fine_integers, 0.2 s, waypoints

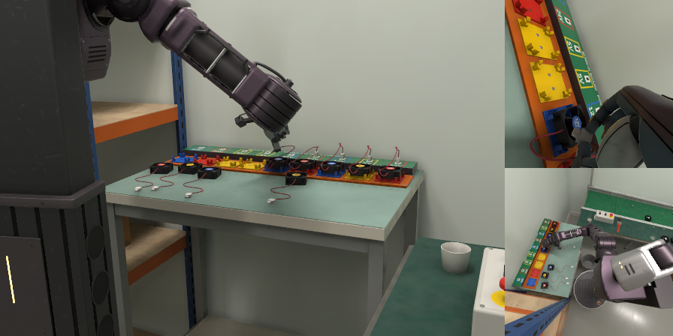R 467 -344 65, 16 -26 -95, 95 29 8, 4, tips 15 26 90, 15 48 92, 6 37 53, -8 36 48, -18 35 43. Base. Camera -884 -584 379, 94 22 -25, 22 -98 -3
46669,-34353,6480,17121,22749,-1583,376,1492,2605,9019,1533,4760,9181,561,3723,5321,-809,3614,4754,-1819,3469,4318,0,0,0

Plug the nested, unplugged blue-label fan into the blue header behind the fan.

49164,-35122,6275,18526,20827,-2539,0,1510,3300,8716,1734,3960,8777,559,3724,5310,-814,3627,4740,-1773,3489,4380,4,5,3
